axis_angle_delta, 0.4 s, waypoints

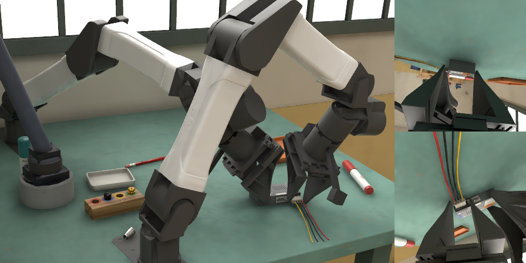R 385 -295 19, -6 48 -87, -91 32 25, 34. L 331 -236 22, 69 -24 -68, 33 94 1, 57. Camera -370 -936 529, 57 73 -37, 80 -60 4

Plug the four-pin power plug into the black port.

right position: 0.3 -1.1 3.8; rotation: -0.49 -0.87 -0.09 0.4
left position: -1.9 1.2 3.5; rotation: -0.64 -0.53 -0.56 0.3
